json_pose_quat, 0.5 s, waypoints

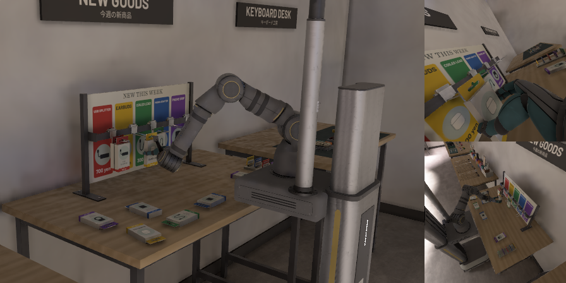R 557 168 157, 98 -2 -18, -1 -100 1, 52, tips 13 7 105, 17 72 105, 4 72 106. Base. Camera -687 1516 622, 57 -79 -22, -81 -59 3
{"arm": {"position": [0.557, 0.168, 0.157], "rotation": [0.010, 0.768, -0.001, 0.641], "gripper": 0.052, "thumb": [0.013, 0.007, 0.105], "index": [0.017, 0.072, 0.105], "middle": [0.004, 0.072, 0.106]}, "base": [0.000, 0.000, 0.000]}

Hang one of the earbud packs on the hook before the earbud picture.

{"arm": {"position": [0.575, 0.168, 0.156], "rotation": [0.009, 0.776, 0.000, 0.630], "gripper": 0.037, "thumb": [0.013, 0.023, 0.104], "index": [0.018, 0.063, 0.105], "middle": [0.004, 0.065, 0.105]}}
